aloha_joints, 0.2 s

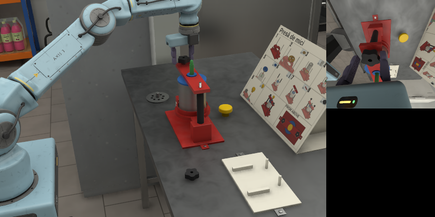R joints -42 63 -43 39 5 105 65, 661 346 207, -1 0 -100, 99 14 -1, 50. Torso joints 530. Base. Camera 309 -951 736, 17 87 -47, 97 -22 -5
[-0.736, 1.107, -0.759, 0.684, 0.089, 1.831, 1.138, 0.70, 0.530, 0.000, 0.000, 0.000]

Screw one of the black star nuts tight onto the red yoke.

[-0.718, 1.097, -0.645, 0.659, -0.004, 1.815, 0.717, 0.70, 0.530, 0.000, 0.000, 0.000]
